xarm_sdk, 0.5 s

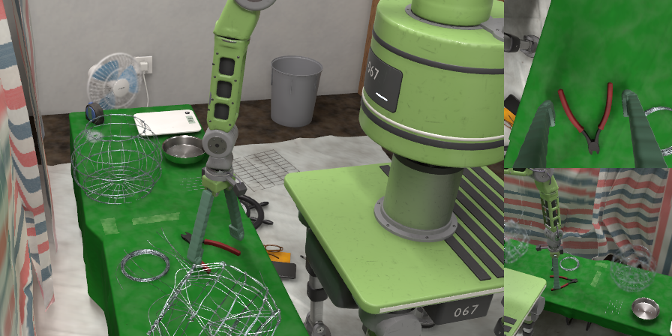R 471 -210 45, -1 0 -100, 87 49 0, 131. Camera 853 1121 1111, -28 -81 -51, -95 29 6
arm.set_servo_cartesian([471.3, -210.5, 45.2, -179.7, -0.2, 119.4])
arm.set_gripper_position(795)

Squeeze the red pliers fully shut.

arm.set_servo_cartesian([470.6, -209.6, 13.9, -180.2, -0.1, 119.4])
arm.set_gripper_position(716)
